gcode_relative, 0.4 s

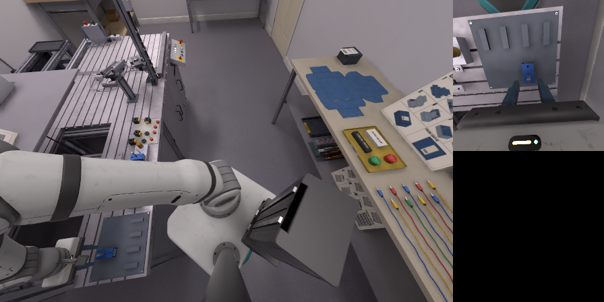R 314 421 91, 0 0 -100, -68 73 0, 38. Base. Camera -39 96 734, 28 -40 -87, -82 -57 0

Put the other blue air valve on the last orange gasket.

G91 G1 X-0.1 Y-0.1 Z-27.9
